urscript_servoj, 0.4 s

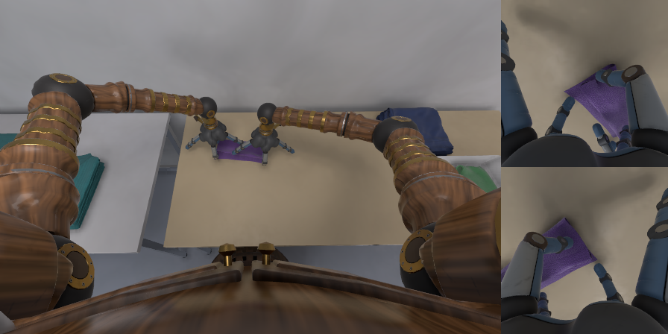R joints 33 62 -106 89 63 -76 -117, 634 -82 830, -3 1 -100, -100 -1 3, 66, tips 0 -42 179, 146 0 157, 0 43 179, -146 0 157. L joints 30 80 -124 85 81 -56 -117, 677 152 831, -1 0 -100, 100 2 -1, 66, tips 0 42 179, 146 0 157, 0 -43 179, -146 0 158. Torso joints 478. Base. Camera 103 -2 1703, 46 -2 -89, -3 -100 0
servoj([0.5833, 1.0890, -1.8518, 1.5607, 1.1002, -1.3192, -2.0427]) # right
rq_move(169) # right
set_thumb([0.000, -0.042, 0.179]) # right
set_index([0.146, 0.000, 0.157]) # right
set_middle([0.000, 0.043, 0.179]) # right
set_ring([-0.146, 0.000, 0.157]) # right
servoj([0.5167, 1.3985, -2.1683, 1.4874, 1.4215, -0.9735, -2.0495]) # left
rq_move(169) # left
set_thumb([0.000, 0.042, 0.179]) # left
set_index([0.146, 0.000, 0.157]) # left
set_middle([0.000, -0.043, 0.179]) # left
set_ring([-0.146, 0.000, 0.158]) # left
set_torso([0.478])
set_base([0.000, 0.000, 0.0000])

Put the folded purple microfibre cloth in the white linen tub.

servoj([0.5806, 1.0840, -1.8480, 1.5520, 1.1302, -1.3345, -2.0564]) # right
set_thumb([0.000, -0.043, 0.179]) # right
set_index([0.146, 0.000, 0.158]) # right
servoj([0.4859, 1.3899, -2.1557, 1.4364, 1.4922, -0.9978, -2.1016]) # left
set_thumb([0.000, 0.043, 0.179]) # left
set_middle([0.000, -0.043, 0.178]) # left
set_base([0.000, 0.000, 0.0003])
